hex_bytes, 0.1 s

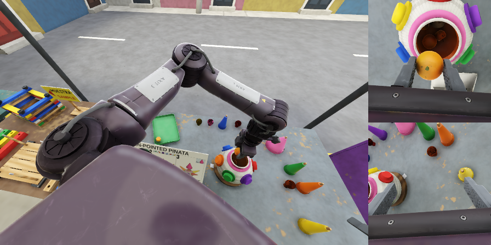R 525 476 -64, 14 80 58, 64 37 -67, 110. L 263 561 236, 1 100 0, -22 1 -98, 42. Base. Head 40 54. Camera 1565, 0 81 59, 100 0 0

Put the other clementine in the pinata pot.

7FF8047FE8008008000008488218517E37E7831A41800800800800800
